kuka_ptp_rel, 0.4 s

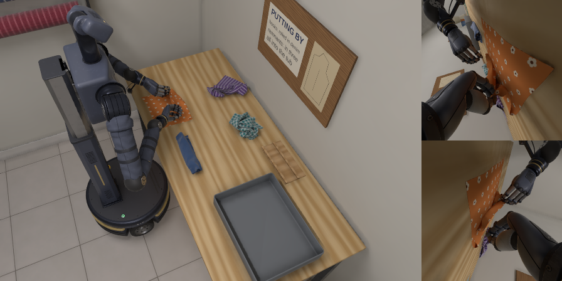R joints -8 37 -46 128 -12 -30 -40, 389 -52 45, 89 0 -46, 0 100 0, 0, tips 13 48 122, 22 54 126, 3 54 125, -13 57 123, -30 60 111. L joints -10 59 -43 129 -30 -17 -8, 388 155 45, 89 0 -46, 1 100 0, 3, tips 16 -44 121, 21 -61 125, 4 -63 124, -13 -64 122, -29 -65 110. Torso joints 699. Base. Camera 7 -1225 1414, 27 55 -79, 90 -43 1

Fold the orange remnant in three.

R: PTP_REL {A1 -1.33, A2 0.38, A3 0.45, A4 0.72, A5 -1.01, A6 0.49, A7 0.12}
R: GRIP(46.5)
R: SET_thumb({thumb_x -0.5, thumb_y -15.5, thumb_z -0.2})
R: SET_index({index_x -1.4, index_y 10.0, index_z -2.4})
R: SET_middle({middle_x 0.1, middle_y 12.3, middle_z -1.0})
R: SET_ring({ring_x 0.9, ring_y 9.1, ring_z -2.3})
R: SET_little({little_x 2.4, little_y 7.4, little_z -1.1})
L: PTP_REL {A1 -4.29, A2 0.25, A3 4.04, A4 0.11, A5 -2.87, A6 2.08, A7 1.78}
L: GRIP(46.7)
L: SET_thumb({thumb_x -0.7, thumb_y 12.8, thumb_z 0.4})
L: SET_index({index_x -0.2, index_y -8.0, index_z 0.0})
L: SET_middle({middle_x 0.0, middle_y -6.2, middle_z -0.6})
L: SET_ring({ring_x 0.8, ring_y -4.2, ring_z 0.0})
L: SET_little({little_x 1.9, little_y -7.4, little_z -1.0})
